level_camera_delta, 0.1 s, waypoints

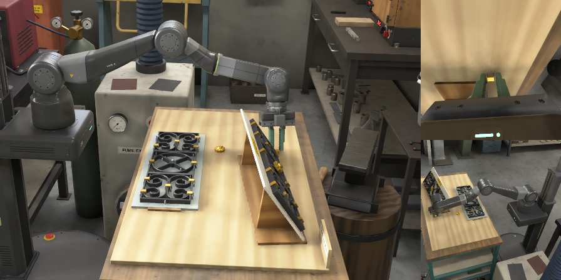R 240 824 1631, 4 97 -26, 99 0 16, 20. Base. Camera 858, 1 44 90, 100 -3 0

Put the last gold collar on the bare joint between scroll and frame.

R500499501501499500486 B500500500
